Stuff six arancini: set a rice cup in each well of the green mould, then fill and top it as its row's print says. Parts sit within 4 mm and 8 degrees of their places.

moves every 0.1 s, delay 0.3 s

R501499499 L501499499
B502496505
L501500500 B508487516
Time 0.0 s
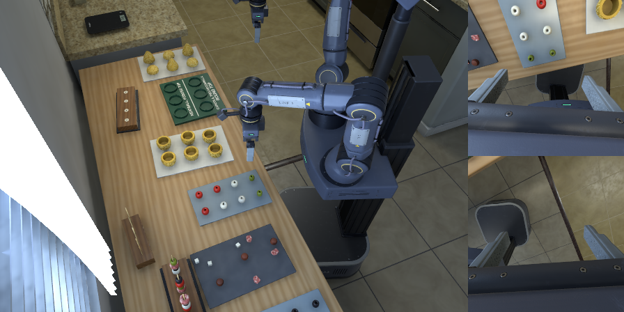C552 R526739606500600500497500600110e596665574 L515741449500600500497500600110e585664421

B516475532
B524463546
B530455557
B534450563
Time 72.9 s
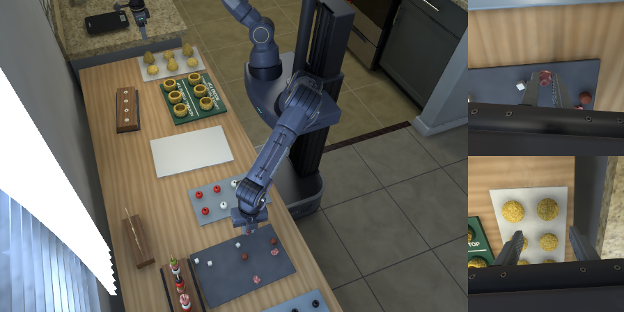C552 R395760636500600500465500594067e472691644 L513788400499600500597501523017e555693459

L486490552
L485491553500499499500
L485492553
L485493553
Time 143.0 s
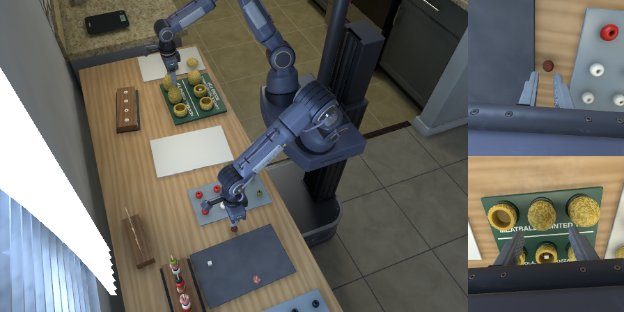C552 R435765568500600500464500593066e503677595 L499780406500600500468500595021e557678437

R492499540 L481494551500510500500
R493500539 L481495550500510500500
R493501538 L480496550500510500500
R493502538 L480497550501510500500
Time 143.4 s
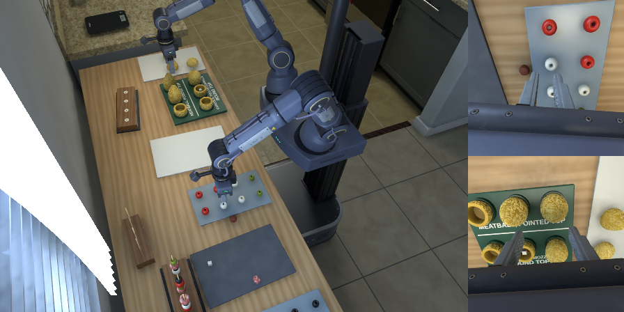C552 R431764584500600500464500593066e503678600 L490777427500600500483500599021e554676444

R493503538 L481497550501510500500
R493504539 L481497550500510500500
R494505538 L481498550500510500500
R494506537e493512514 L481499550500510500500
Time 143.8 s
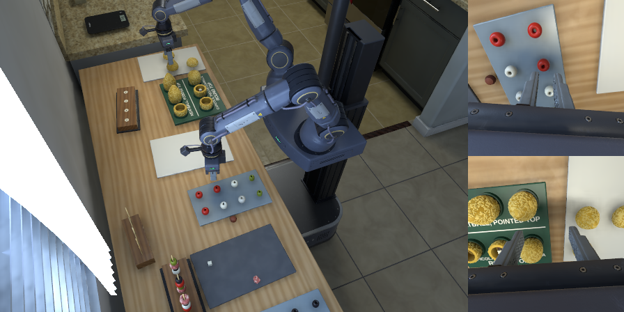C552 R428765601500600500464500593066e502681604 L482776449500600500498500600021e548676451

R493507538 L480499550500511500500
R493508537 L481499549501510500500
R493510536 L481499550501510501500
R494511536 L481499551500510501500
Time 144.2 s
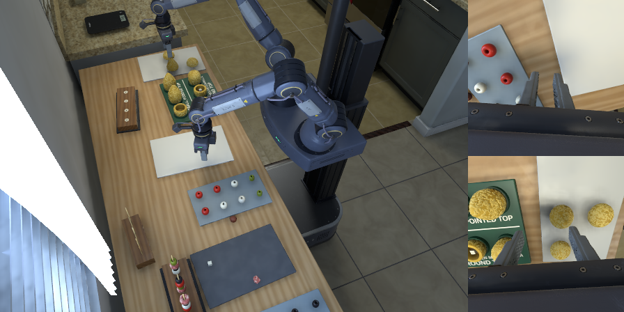C552 R425768617500600500464500593066e499686609 L473775470500600499513501599021e540677459

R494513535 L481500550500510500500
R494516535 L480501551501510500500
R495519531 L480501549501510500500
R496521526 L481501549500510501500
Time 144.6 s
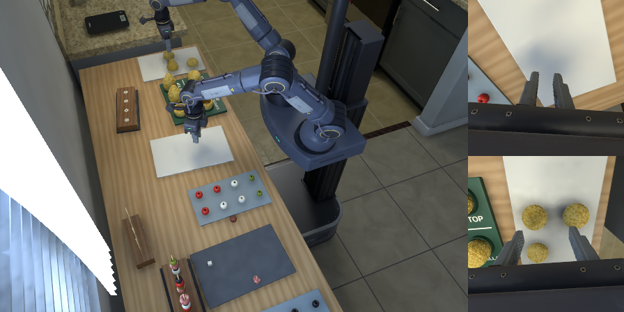C552 R421773633500600500464500593066e495694614 L464775492500600499527500596021e531682469

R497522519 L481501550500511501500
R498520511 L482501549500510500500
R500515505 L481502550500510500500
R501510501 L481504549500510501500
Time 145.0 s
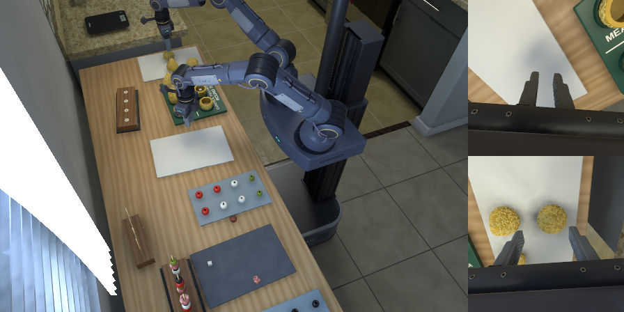C552 R419782644500600500464501593066e490703618 L456776513500600500541500591021e522690481

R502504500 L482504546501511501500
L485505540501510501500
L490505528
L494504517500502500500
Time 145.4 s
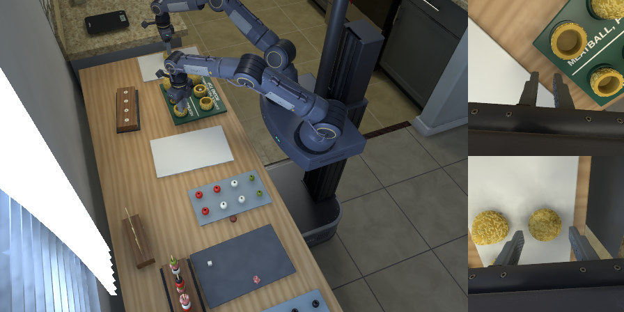C552 R419788645500600500464500593066e489706619 L447778534500600500555500584021e515703497

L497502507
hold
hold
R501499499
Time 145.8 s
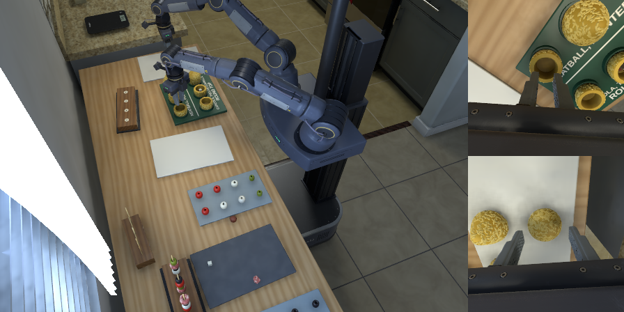C552 R419788646500600500464500593066e489706619 L444780542501600500559500581021e512714505

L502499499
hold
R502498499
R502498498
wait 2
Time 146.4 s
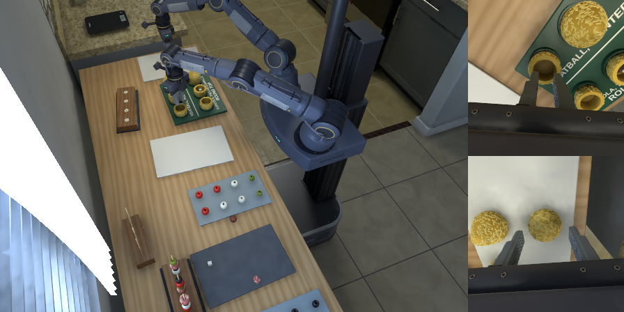C552 R419788645500600500464500593066e489706619 L444780542500600500559500581021e512713505

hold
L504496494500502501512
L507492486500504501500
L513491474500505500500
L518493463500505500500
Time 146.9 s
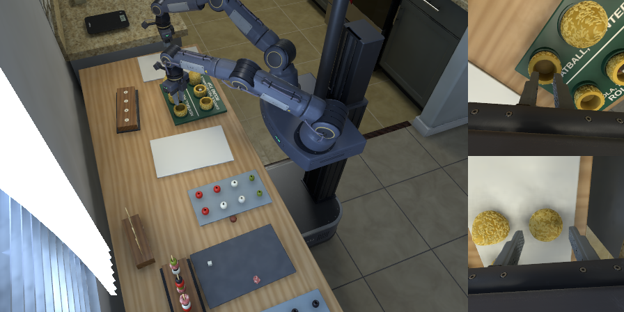C552 R419788645500600500464500593066e489705619 L444780542500600500559500580021e513712504

L521494454500505500500
L524495449500505500500e515470456
L525497448500504500500
L525499447500504500500
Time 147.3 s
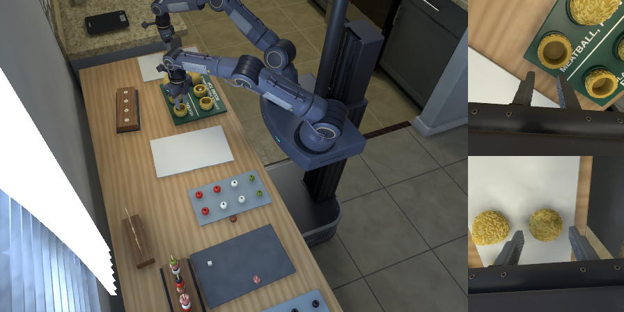C552 R419788645500600500464500593066e489705619 L449777530499600500565501576033e517698491

L524499448500505499500
L524500448500505499500
L524501449500505500500
L524501448500505500500
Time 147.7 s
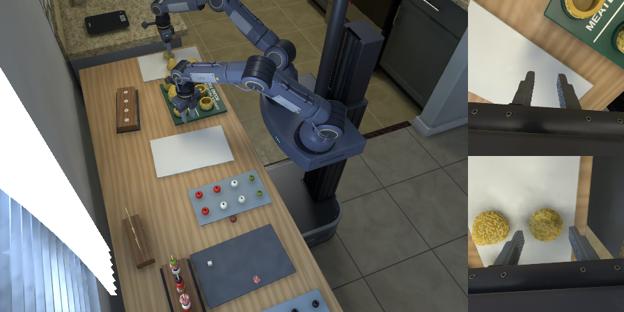C552 R419787645500600500464500593066e489706619 L459776508499600500570500571033e526687473

L524501449500505500500
L524502447500505500500
L524503448499505500500
L524503449499504499500
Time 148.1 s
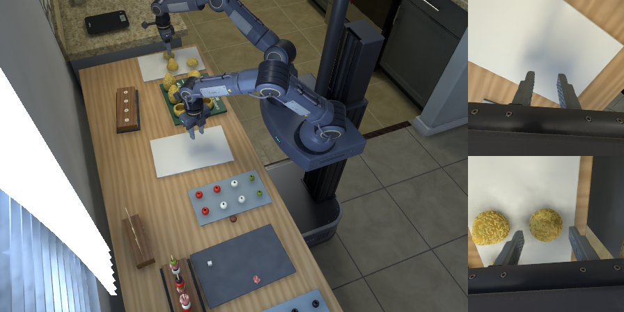C552 R419788645500600500464500593066e489706619 L468777487499600500575500566033e535682459

L524504449500504499500
L523505449500505500500
L524506447500505500500
L524506448500505500500
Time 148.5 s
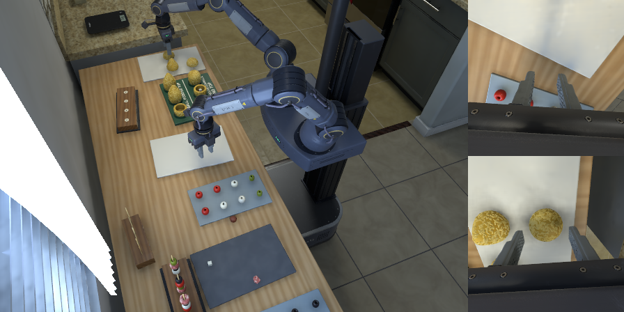C552 R419788645500600500464500593066e489706619 L478778465500600500579500561033e545679448

L524507449500505500500
L523509449500505500500
L524511449499505500500
L523513450499505500500
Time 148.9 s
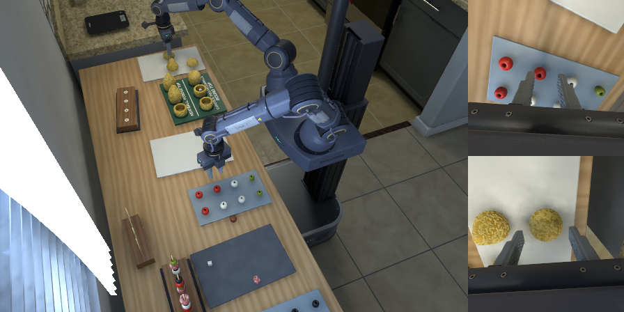C552 R419787645500600500464500593066e489706619 L487781443500600500584500555033e554679440

L521516455500504500500
L518519461500504500500
L512518473
L507514486
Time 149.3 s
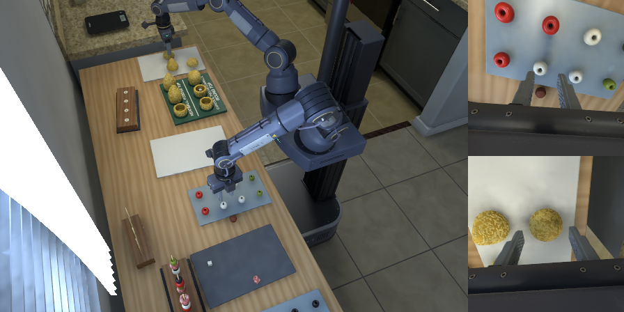C552 R419788645500600500464500593066e489706619 L497786422500600500588500548033e559681432

L503508495
hold
hold
hold
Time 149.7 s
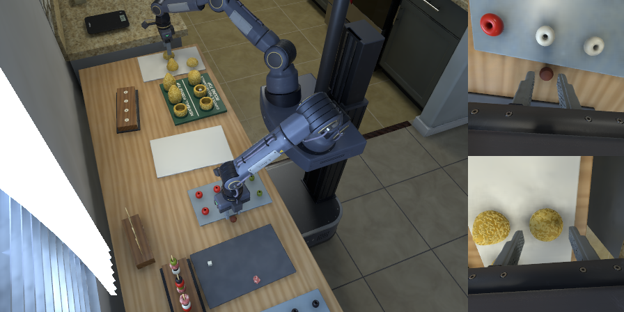C552 R419788645500600500464500593066e489706619 L501793412500600500589500546033e559684429

hold
hold
L501500499
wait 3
L502502500
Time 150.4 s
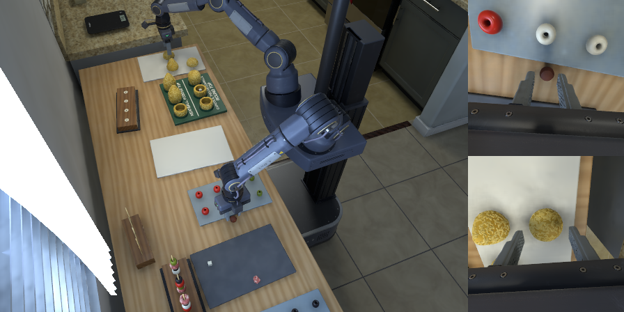C552 R419787645500600500464500593066e489706619 L501793412500600500589500546033e559685428

L503504499
L503508499
L502510500500501500500
L502509500
L501506499
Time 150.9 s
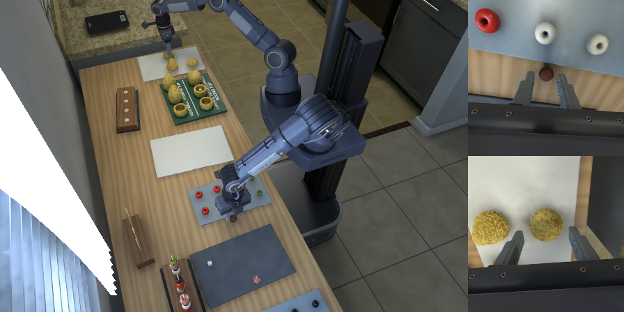C552 R419787645500600500464500593066e489706619 L501795412500600500589500546033e559685428

hold
L501500500
L501500500500500500488
L501500500
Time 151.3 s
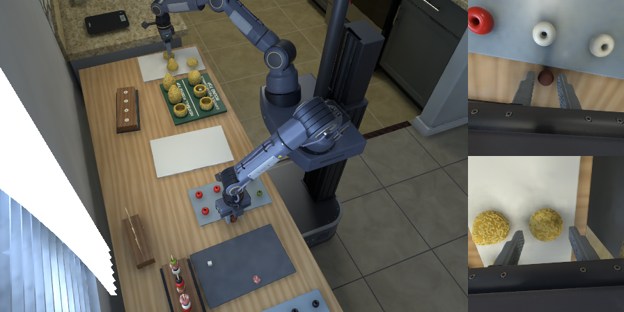C552 R419788645500600500464500593066e489706619 L502798412500600500589500545033e558687427

hold
hold
hold
hold
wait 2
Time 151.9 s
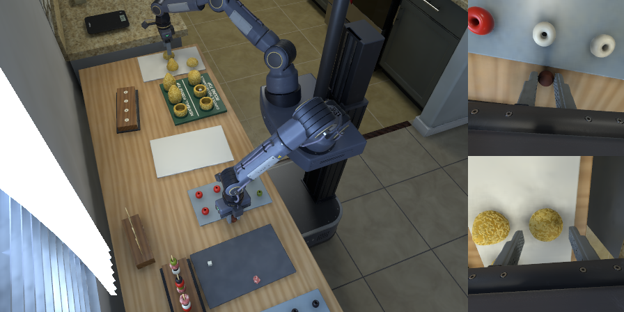C552 R419787645500600500464500593066e489706619 L501798412500600500589500545022e557687427

L501493500
L500486502500499501500
L496476510500498501500
L492471520500496500500
L487472532500495500500
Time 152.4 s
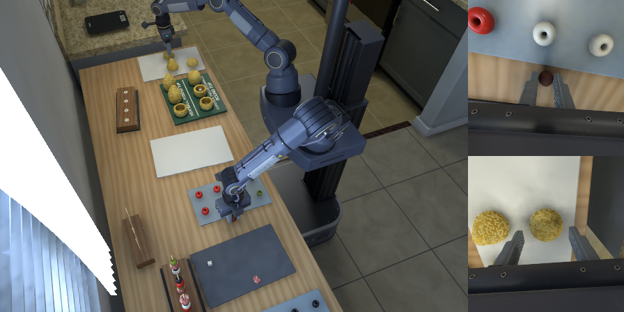C552 R419787645500600500464500593066e489706619 L501796412500600500589500546021e559685428

L483477541500495500500
L480482547500495500500
L479485548501495500500
L480488549501495500500
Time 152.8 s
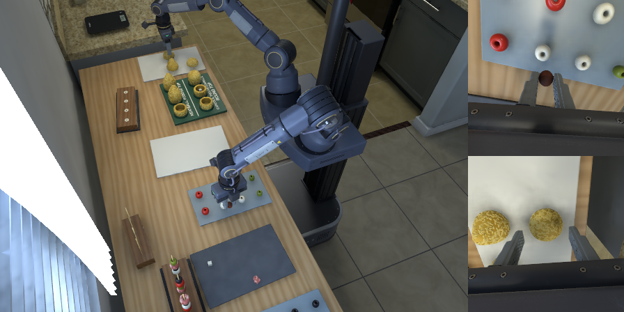C552 R419787645500600500464500593066e489706619 L496785424500600500586501551021e559680435

L479491549500495500500
L480493549500496500500
L479493548500496500500
L479494549501495500500
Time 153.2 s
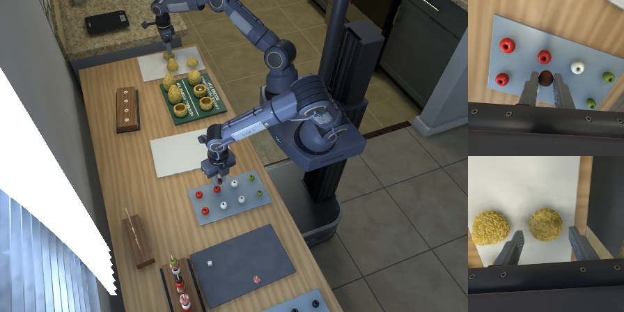C552 R419788645500600500464500593066e489706619 L487780445500600500582500557021e553678442

L480495548501495500500
L479496549500495500500
L479496549500495500500
L479497549500495501500
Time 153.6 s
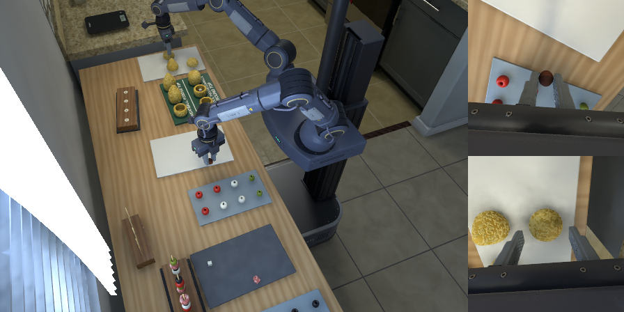C552 R419788645500600500464500593066e489706619 L478777466500600500578500563021e544679450

L479498549500495501500
L479499549501495501500
L480499548501496500500
L479499549500496500500
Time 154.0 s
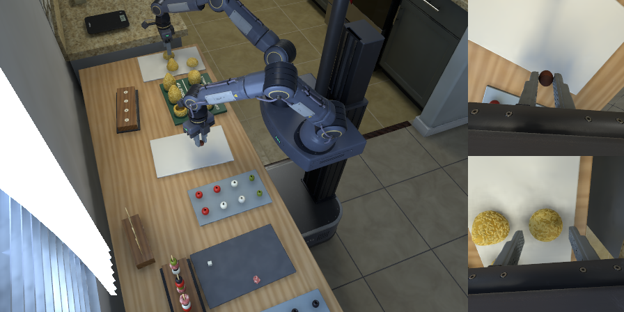C552 R419788645500600500464500593066e489706619 L468776487500600499573500568021e534682462

L480500548500495500500
L480501548500495501500
L479501549501495501500
L479501550501495501500
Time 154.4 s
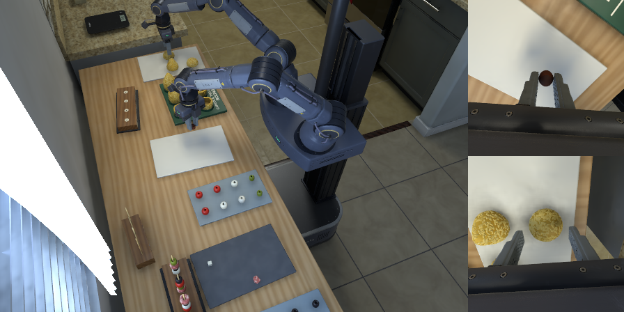C552 R419788645500600500464500593066e489706619 L459776508500600500568500573021e524688476

L480502547500495500500
L481504545500495500500
L483505539500496501500
L488505528
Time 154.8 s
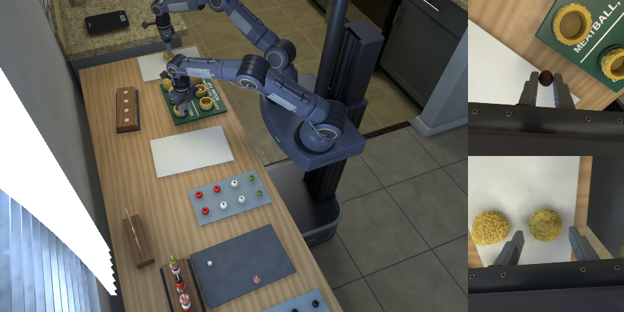C552 R419788645500600500464500593066e489706619 L450777529500600500562500578021e517700492

L494504517501499501500
L498502507
hold
hold
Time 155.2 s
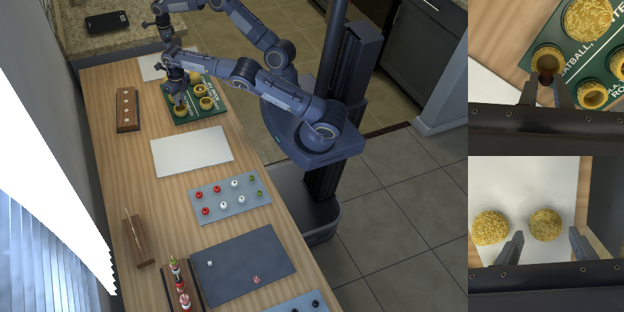C552 R419788645500600500464500593066e489706619 L444780542500600500559500581021e513712504

hold
hold
hold
L502499498
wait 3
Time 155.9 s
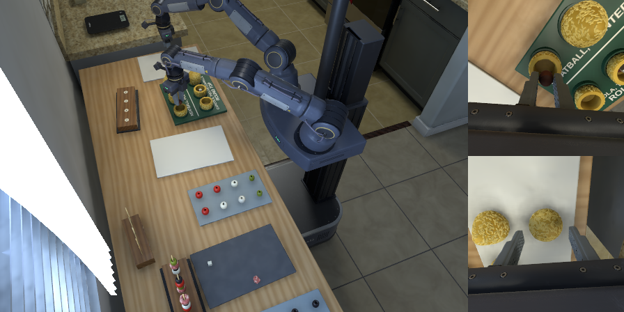C552 R419788645500600500464500593066e489706619 L444780542500600500559500581021e513712504

R501503499 L501504499
R501509499500501501500 L501509499499500500500
R502516500 L502514499
R502518500 L502514500500500500500
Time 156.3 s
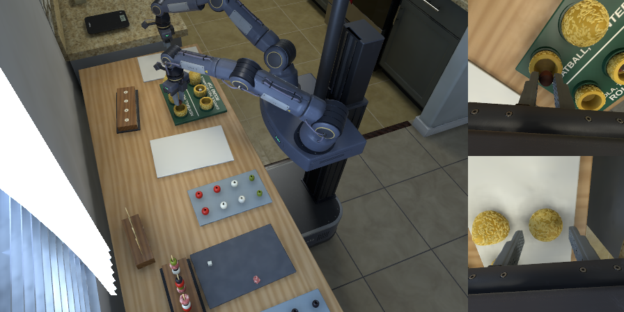C552 R419788645500600500464500593066e489706619 L444780542500600500559500581021e513712504

R502515499 L502512499
R501509499 L502508499
R501503500
hold
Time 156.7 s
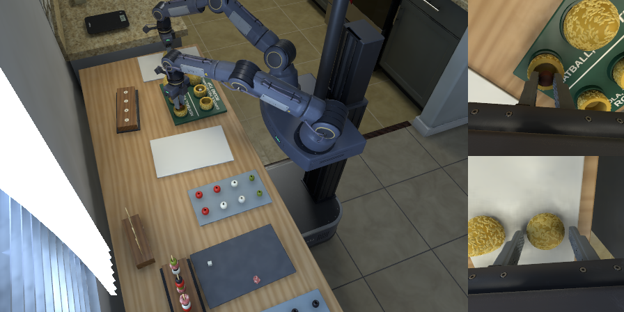C552 R419795645500600500465500594066e488708620 L444786542500600500559500581021e512715504

L501499499
R502499499500500500488 L501499499500500500511
hold
R501499499
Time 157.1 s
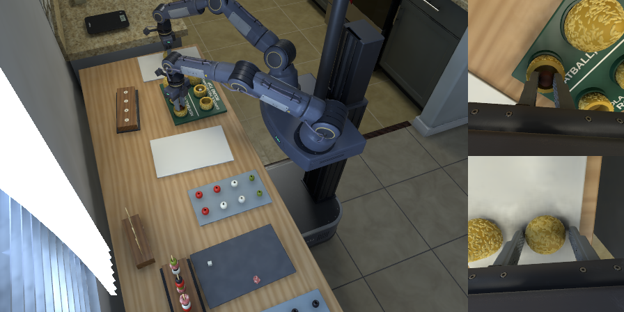C552 R419796645500600500465500594066e488709620 L444787542500600500559500581021e512715504

hold
hold
hold
hold
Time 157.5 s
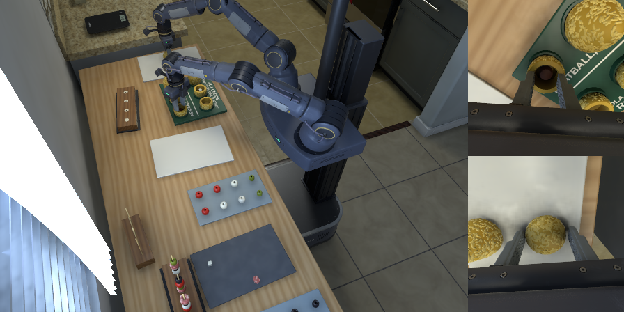C552 R419796645500600500465500594056e488709620 L444787542500600500559500581032e512715504

hold
R502495500 L502493498
R502490500 L504487494
R501483499 L510486480
R501476498 L516489464500501500496
R504469495 L520492453500502500500
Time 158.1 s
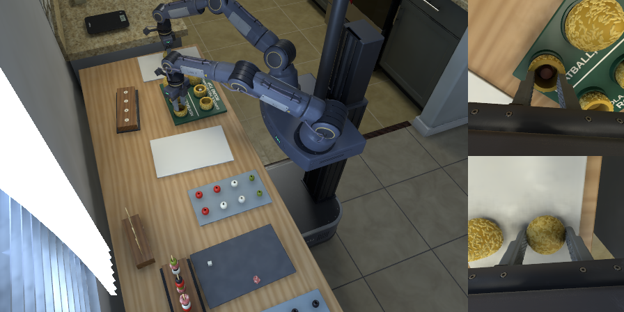C552 R419795645500600500465500594055e488708620 L444785541500600500559500581032e512713504

R507466490 L522493449500502500500e513467457
R513470481 L523494448500502500500
R518477473 L524495448500502500500
R521484469 L524497449500502500500
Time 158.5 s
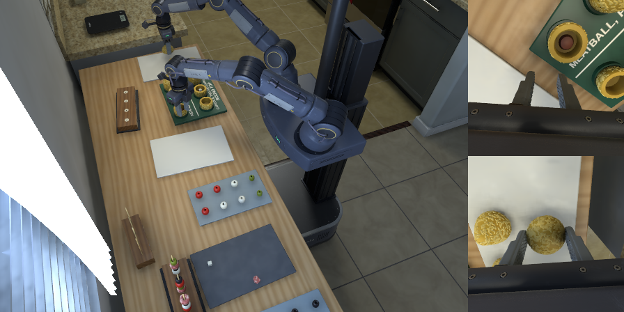C552 R420784643500600500465500594055e491702618 L451781524500600500561500579029e517698488

R522487467 L523497448
R522490467 L522497448500502499500
R522492466 L522497448
R522494466 L522498449500502500500
